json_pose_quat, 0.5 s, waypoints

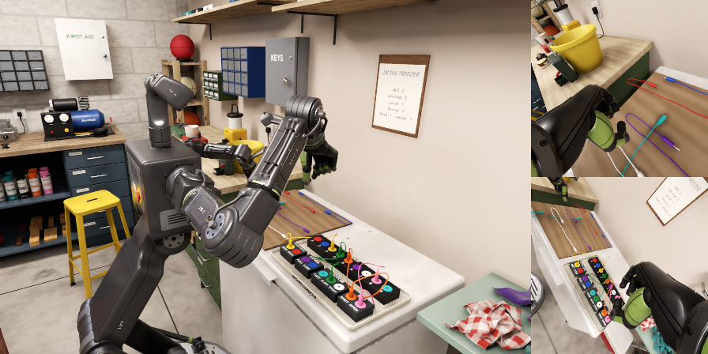R 295 -403 375, 0 0 -100, 87 50 0, 12, tips 18 28 106, 18 66 107, 6 44 74, -10 41 66, -22 39 59. L 509 244 113, 31 -15 -94, -46 -89 -1, 11, tips 18 -29 106, 18 -66 108, 6 -43 74, -10 -40 66, -21 -39 60. Base. Camera -214 -1043 686, 47 81 -34, 86 -50 0
{"right": {"position": [0.295, -0.403, 0.375], "rotation": [0.002, -0.501, -0.865, -0.001], "gripper": 0.012, "thumb": [0.018, 0.028, 0.106], "index": [0.018, 0.066, 0.107], "middle": [0.006, 0.044, 0.074], "ring": [-0.010, 0.041, 0.066], "little": [-0.022, 0.039, 0.059]}, "left": {"position": [0.509, 0.244, 0.113], "rotation": [0.035, 0.957, -0.232, 0.170], "gripper": 0.011, "thumb": [0.018, -0.029, 0.106], "index": [0.018, -0.066, 0.108], "middle": [0.006, -0.043, 0.074], "ring": [-0.010, -0.040, 0.066], "little": [-0.021, -0.039, 0.060]}, "base": [0.000, 0.000, 0.000]}

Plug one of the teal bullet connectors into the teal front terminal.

{"right": {"position": [0.295, -0.403, 0.374], "index": [0.018, 0.065, 0.107], "little": [-0.021, 0.039, 0.059]}, "left": {"position": [0.578, 0.192, 0.030], "rotation": [0.013, 0.975, -0.070, 0.213], "middle": [0.006, -0.044, 0.075], "little": [-0.022, -0.039, 0.060]}, "base": [0.000, 0.000, 0.001]}
